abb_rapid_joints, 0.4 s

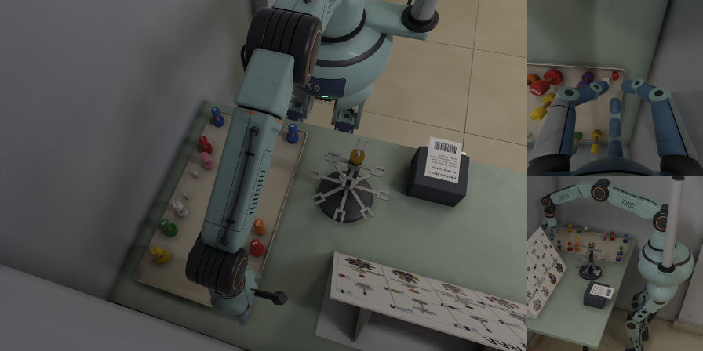R joints 1 66 48 2 59 23, 688 -6 871, 4 3 -100, 90 -43 3, 23, tips 0 -20 146, 17 10 146, -17 10 146. Torso joints 313. Base. Camera 770 129 1677, -41 -20 -89, -32 95 -7
MoveAbsJ [1.2,65.5,47.8,2.4,59.4,23.2], vmax, fine, tool0;
g_MoveTo 23.0;
Set_thumb [0.0,-19.5,146.3];
Set_index [16.9,9.7,146.5];
Set_middle [-16.9,9.5,146.3];
Set_torso [313.0];
Set_base [0.0,0.0,0.0];

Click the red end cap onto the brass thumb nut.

MoveAbsJ [1.4,67.2,46.0,2.4,59.4,23.3], vmax, fine, tool0;
g_MoveTo 23.4;
Set_thumb [0.0,-19.7,146.4];
Set_index [17.1,9.9,146.6];
Set_middle [-17.3,9.6,146.4];
